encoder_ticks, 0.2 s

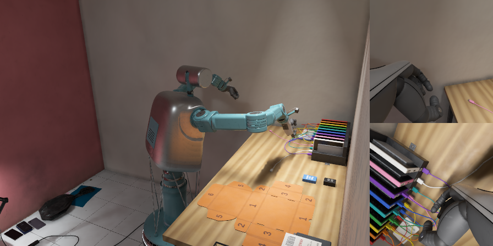R joints 130 64 -114 105 -102 47 17, 669 -304 158, 88 42 -22, -12 -25 -96, 11, tips 18 28 106, 17 66 108, 7 43 74. L joints 128 39 -85 130 -116 102 -32, 536 126 249, 47 -39 -79, -64 -76 0, 6, tips 18 -32 107, 18 -62 108, 6 -43 74. Torso joints 154. Base. Camera -481 -1618 804, 32 89 -34, 93 -35 -5
3523,2771,747,3247,893,2585,2243,11,18,28,106,17,66,108,7,43,74,3502,2493,1082,3529,727,3212,1685,6,18,-32,107,18,-62,108,6,-43,74,154,0,0,2048

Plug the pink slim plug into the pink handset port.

3533,2719,764,3196,1004,2642,2016,11,17,28,107,17,66,108,7,43,74,3502,2493,1082,3529,727,3212,1685,5,18,-32,106,18,-62,108,6,-44,75,154,0,0,2048
